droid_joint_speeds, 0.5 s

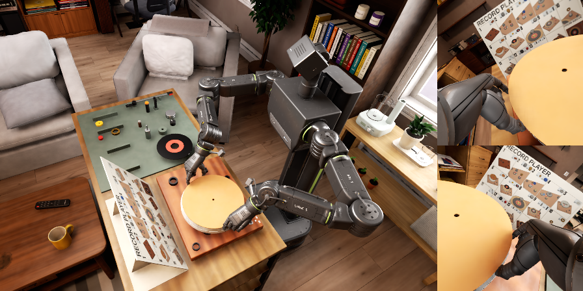R joints 87 15 -89 93 57 -65 72, 544 91 118, -5 19 -98, 96 29 0, 41, tips 11 3 104, 12 76 105, 5 37 61, -8 33 55, -18 33 49. L joints 80 83 -83 127 57 -63 72, 475 317 118, 6 -19 -98, -96 -30 0, 42, tips 11 -2 105, 12 -76 106, 5 -37 61, -8 -34 55, -18 -33 49. Torso joints 645. Base. Camera 755 762 1067, -28 -63 -73, -94 34 6

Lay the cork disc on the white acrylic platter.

[-0.02, 0.00, -0.01, 0.00, -0.02, 0.01, 0.01, 0.51, 0.000, 0.000, 0.000, 0.000, 0.000, 0.000, 0.000, 0.000, 0.000, 0.000, 0.000, 0.000, 0.000, 0.000, 0.000, -0.03, -0.01, -0.01, 0.00, -0.04, 0.02, 0.03, 0.50, 0.000, 0.000, 0.000, 0.000, 0.000, 0.000, 0.000, 0.000, 0.000, 0.000, 0.000, 0.000, 0.000, 0.000, 0.000, 0.000, 0.000, 0.000, 0.000]
